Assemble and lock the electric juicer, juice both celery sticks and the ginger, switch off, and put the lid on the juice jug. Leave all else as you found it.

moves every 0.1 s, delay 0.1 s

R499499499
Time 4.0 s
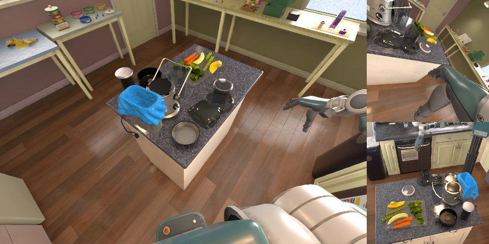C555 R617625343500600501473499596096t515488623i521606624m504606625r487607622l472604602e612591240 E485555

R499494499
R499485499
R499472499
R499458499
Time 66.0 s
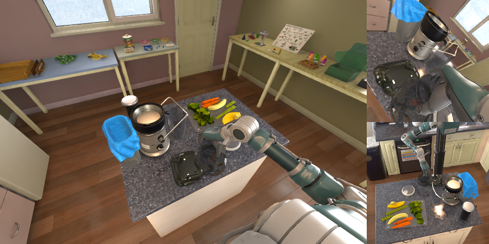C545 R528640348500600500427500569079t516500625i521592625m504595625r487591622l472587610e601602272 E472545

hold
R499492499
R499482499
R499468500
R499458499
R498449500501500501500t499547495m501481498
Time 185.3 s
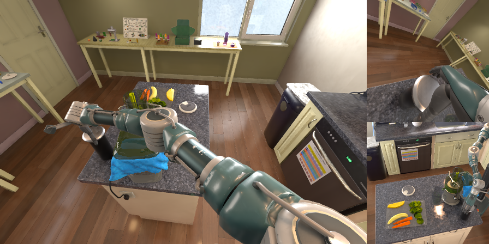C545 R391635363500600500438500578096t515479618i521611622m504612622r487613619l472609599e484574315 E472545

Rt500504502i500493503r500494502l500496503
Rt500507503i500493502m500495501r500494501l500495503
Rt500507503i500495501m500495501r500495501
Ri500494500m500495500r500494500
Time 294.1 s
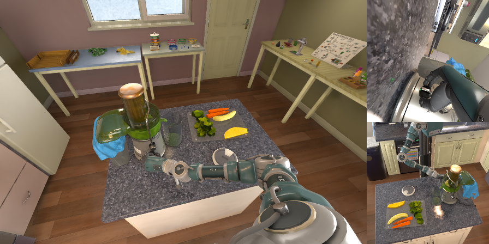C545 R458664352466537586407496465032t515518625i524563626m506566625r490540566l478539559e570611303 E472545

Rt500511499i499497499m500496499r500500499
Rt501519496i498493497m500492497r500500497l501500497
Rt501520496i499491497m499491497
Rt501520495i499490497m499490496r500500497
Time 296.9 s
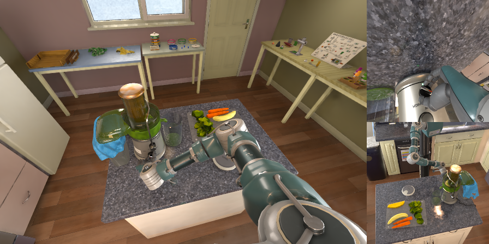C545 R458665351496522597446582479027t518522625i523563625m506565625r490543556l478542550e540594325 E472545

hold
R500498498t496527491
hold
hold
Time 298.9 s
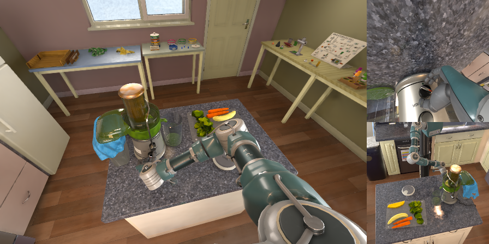C545 R458665351496522598446582480045t516517625i523576626m506577625r490541563l478540555e540594325 E472545

Rr500500502l501500502
Rr500500502
Rl500500502
hold
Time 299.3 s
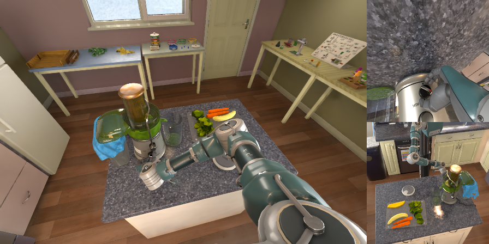C545 R458665351496522598446582480044t515517625i523576626m506577625r490540566l479540558e540594325 E472545

Rl500500501
Rl501500501
R501499495
R503499490
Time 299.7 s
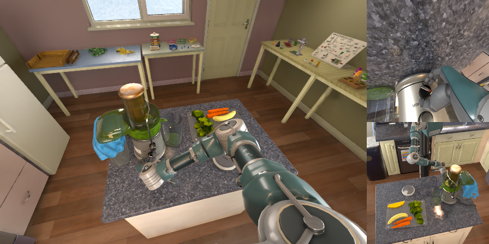C545 R458665351496522598446582480044t515517625i523576626m506577625r490540566l479540559e540594325 E472545

R505500484
R507500479e503502498
R507500480e502502499
R505499485
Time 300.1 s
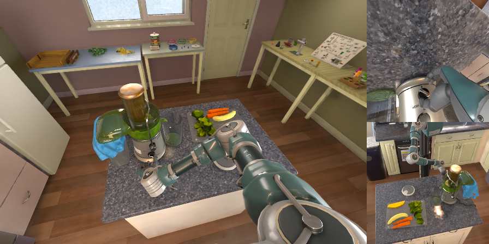C545 R461665344496522597446582479044t515517625i523576626m506577625r490540566l479540559e541595324 E472545

R502499492
hold
hold
hold
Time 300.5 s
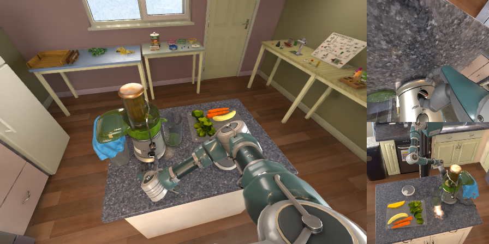C545 R461664342496522598446582480044t515517625i523576626m506577625r490540566l479540559e542595324 E472545

hold
hold
R500500499
hold
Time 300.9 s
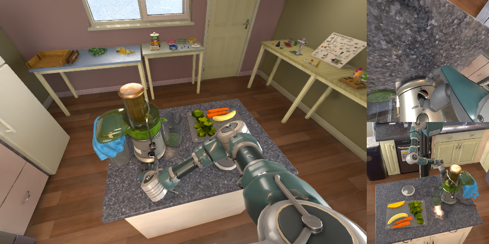C545 R461664342496522598446582480044t515517625i523576626m506577625r490540566l479540559e542595324 E472545

hold
hold
hold
hold
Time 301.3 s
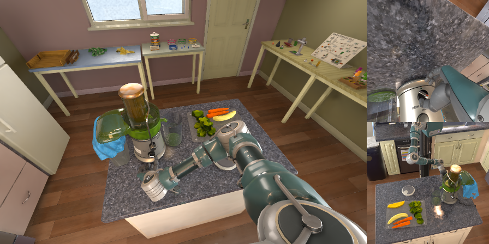C545 R461664342496522598446582480044t515517625i523576626m506577625r490540566l479540559e542595324 E472545

hold
hold
hold
hold
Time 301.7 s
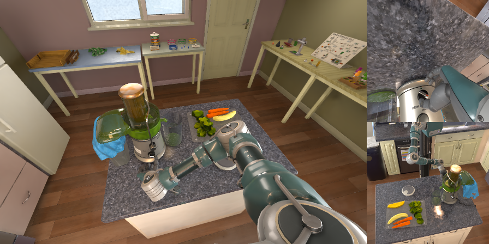C545 R462664342496522598446582480044t515517625i523576626m506577625r490540566l479540559e542595324 E472545

hold
hold
hold
hold
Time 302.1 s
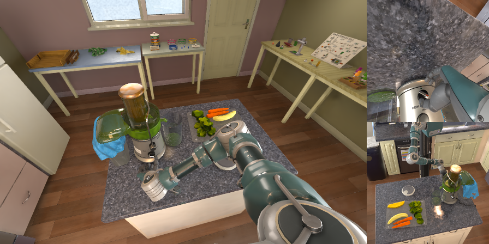C545 R462664342496522598446582480044t515517625i523576626m506577625r490540566l479540559e542595324 E472545

hold
hold
hold
hold
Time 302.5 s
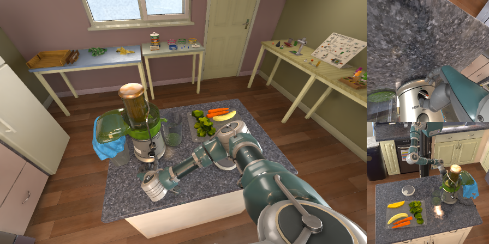C545 R462664342496522598446582480044t515517625i523576626m506577625r490540566l479540559e542595324 E472545

hold
hold
hold
R500492495
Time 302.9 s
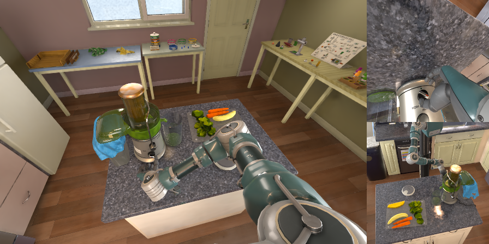C545 R461664342496522598446582480044t515517625i523576626m506577625r490540566l479540559e542595324 E472545

R500483491
R501474488500501500500
R503472487499504500500m500499500
R508481492497510500500
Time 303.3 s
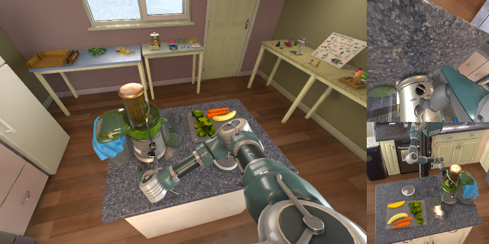C545 R462657339497522597446582480044t515517625i523576626m506577625r490540566l479540559e542593325 E472545

R512493498494515500500t500501500
R514499502493518501500
R515500503493519502500e502500499
R515500503493518502500
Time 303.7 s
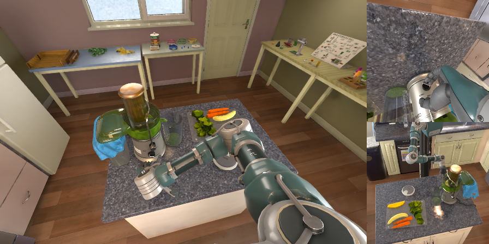C545 R468654338518531593441580485043t515518625i523576626m506576625r490540566l479540559e543593325 E472545

R515500504493518502500i500499500m500499500
R516501504493519503500
R516500504493519504500t500501500
R515500503494518504500
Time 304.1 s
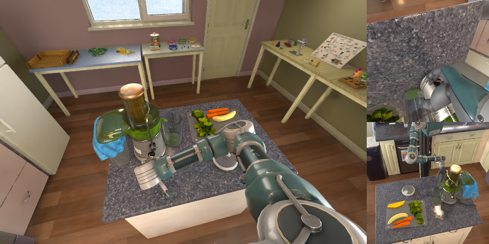C545 R476655340541541581435576494042t516518625i523575626m506575625r490540566l479540559e545594324 E472545

R515500504494518504500i500499500
R516500504494518504500
R516500504494519505500t499501500i500499500
R516500504495519505500m500499500
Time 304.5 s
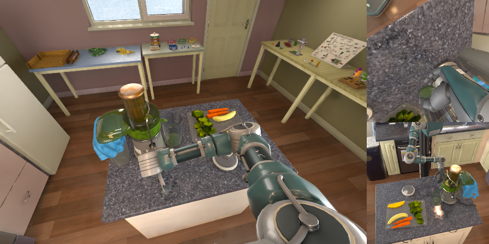C545 R483656342557551564430572505041t516519625i523574626m506575625r490540566l479540559e549595323 E472545

R517500505495518506500t500501500i500499500
R517500505496518506500e515496499
R517500504496518506500t500501500
R516500504496518507500
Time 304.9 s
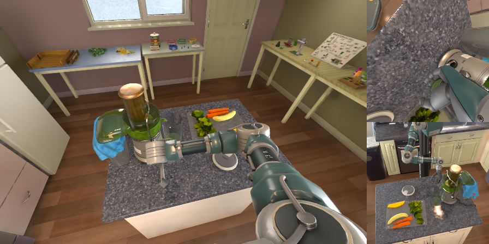C545 R492656343568562540428566521039t515520625i523573626m506574625r490540566l479540559e556593322 E472545

R517500504497518507500m500499500
R518500504498518507500
R518500504498518507500t500501500i500499500
R518500504498519507500
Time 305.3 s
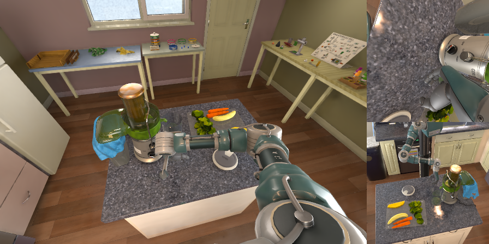C545 R500657345569570519429559538038t515520625i523573626m506573625r490540566l479540559e563593320 E472545

R518500504499519507500
R518501504499518508500
R518501504500518508500m500499500
R519500504501518507500
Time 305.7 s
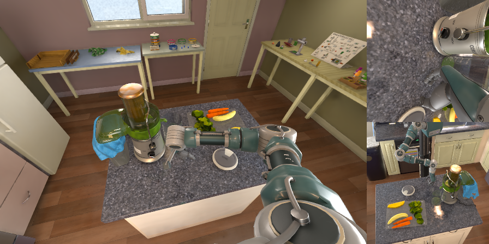C545 R506657346564577502434553553037t515521625i523573626m506573625r490540566l479540559e569591318 E472545

R519500504501518508500t500501500
R519501503501518508500
R519501503502518507500i500499500
R518500503502518507500
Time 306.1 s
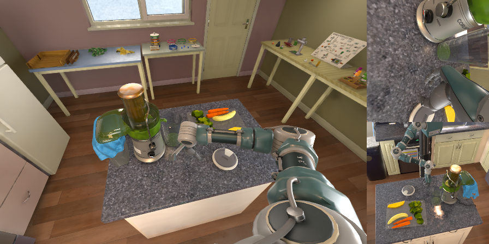C545 R514658348553584487445545570036t515521625i523572626m506572625r490540566l479540559e578589314 E472545

R519500503503518507500t500501500m500499500
R519500503504519507500e519486491
R520501503504519507500e518487490
R519501503504518506500e517489490
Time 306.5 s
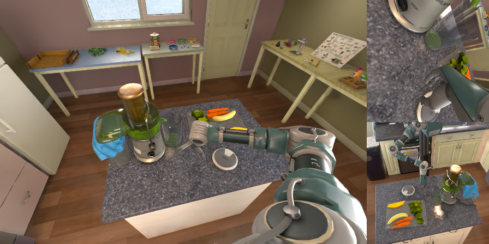C545 R522658350539589478462537585034t515522625i523572626m506571625r490540566l479540559e586585310 E472545

R519501502504518506500i501499500
R519500502505518506500
R519500501506518505500t500501500i500499500m500499500
R519501501506518505500
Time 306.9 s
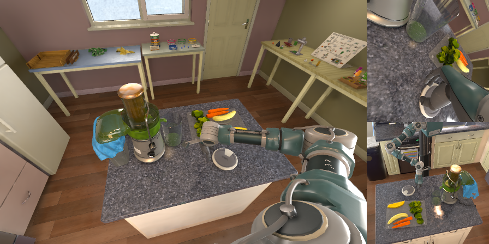C545 R530659351523594476486528595033t515522625i524571626m506571625r490540566l479540559e593579304 E472545

R519501502506519505500
R519501502507519504500
R519500501507518504500t500501500i500499500
R519500501507518503500
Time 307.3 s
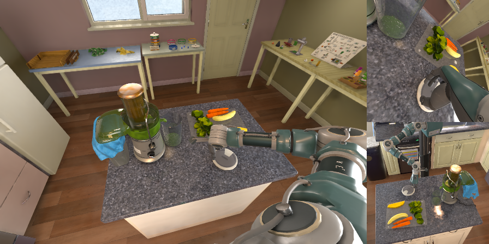C545 R537660353512597480508519598032t515523625i524570626m506570625r490540566l479540559e597577302 E472545

R518501501507518503500m500499500
R518501501507519502500
R517500501507517502500
R511500500505511501500
